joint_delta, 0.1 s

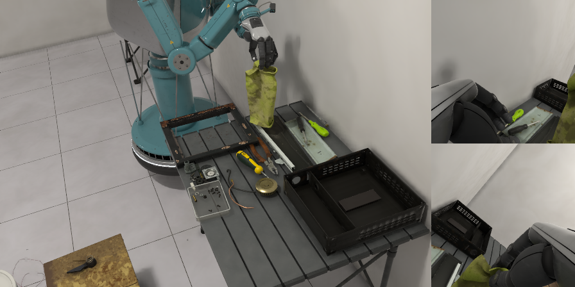R joints 33 3 -28 123 -48 -115 52, 515 -233 269, 16 -22 -96, 57 -78 27, 0, tips 14 38 126, 21 52 126, 3 53 127. L joints 13 7 -51 115 -28 -49 94, 448 -79 181, 27 -74 -61, -95 -31 -5, 20, tips 15 -29 124, 21 -64 125, 4 -64 125. Torso joints 134. Camera 947 -1327 906, -39 68 -62, 90 43 -10

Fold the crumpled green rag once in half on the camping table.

Rt506540479i498475487m502483491 Lt500500500i500500500m500500500
